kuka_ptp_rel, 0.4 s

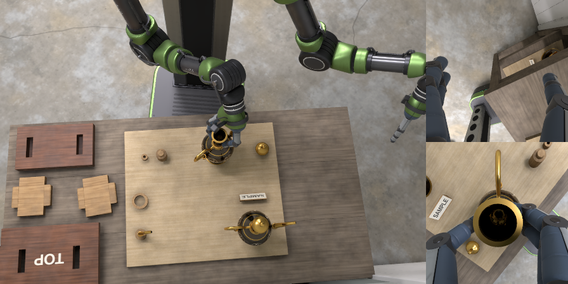R joints -55 11 116 -22 -87 171, 426 112 199, 30 -26 -92, -65 -76 0, 30, tips 0 -24 145, 12 22 146, -12 23 146. L joints 73 23 95 44 -110 98, 304 701 162, 5 12 -99, 91 -42 0, 126, tips 0 75 145, 12 -74 147, -12 -74 147. Torso joints 666. Base. Camera 769 84 1388, -27 1 -96, -7 100 3

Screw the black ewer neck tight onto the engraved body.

R: PTP_REL {A1 4.79, A2 -4.28, A3 5.62, A4 18.91, A5 3.22, A6 -21.49}
R: GRIP(33.6)
R: SET_index({index_x 0.0, index_y 0.9, index_z -0.1})
L: PTP_REL {A1 -0.01, A2 -0.07, A3 0.20, A4 0.02, A5 -0.06, A6 0.07}
